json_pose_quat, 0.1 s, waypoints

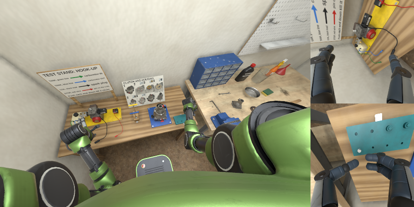R 495 -443 895, 4 -1 -100, 5 100 -1, 14, tips 0 -16 130, 12 15 130, -12 15 130. L 425 384 1148, 69 33 -65, -58 -28 -76, 126, tips 0 75 145, 12 -74 147, -12 -74 147. Base. Head -12 58. Camera 101 -15 1834, 52 -11 -85, -21 -98 0
{"right": {"position": [0.495, -0.443, 0.895], "rotation": [0.021, 0.024, 0.999, -0.003], "gripper": 0.014, "thumb": [0.000, -0.016, 0.130], "index": [0.012, 0.015, 0.130], "middle": [-0.012, 0.015, 0.130]}, "left": {"position": [0.425, 0.384, 1.148], "rotation": [0.356, -0.767, 0.484, -0.224], "gripper": 0.126, "thumb": [0.000, 0.075, 0.145], "index": [0.012, -0.074, 0.147], "middle": [-0.012, -0.074, 0.147]}, "base": [0.000, 0.000, 0.000], "head": [-0.208, 1.014]}

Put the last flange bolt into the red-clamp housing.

{"right": {"position": [0.495, -0.452, 0.891], "rotation": [0.000, -0.002, 1.000, 0.000], "gripper": 0.013, "index": [0.012, 0.015, 0.131], "middle": [-0.012, 0.014, 0.130]}, "left": {"position": [0.424, 0.385, 1.148], "rotation": [0.355, -0.768, 0.483, -0.225]}, "base": [0.000, 0.001, 0.000], "head": [-0.215, 1.013]}
